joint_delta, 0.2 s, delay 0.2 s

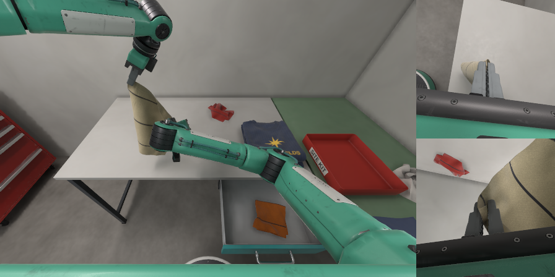R joints 61 -1 -73 96 3 -102 52, 629 120 1042, 83 -5 -56, -16 93 -33, 8. L joints 128 24 -124 84 99 -105 -44, 651 267 1236, 5 60 -80, 100 -1 5, 2. Torso joints 677. Base. Head 0 45. Camera 138 2 1470, 70 0 -71, 0 -100 0

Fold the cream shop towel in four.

R526530535541634500364496 L510570505558516548513499 T499 B500500500 E500500
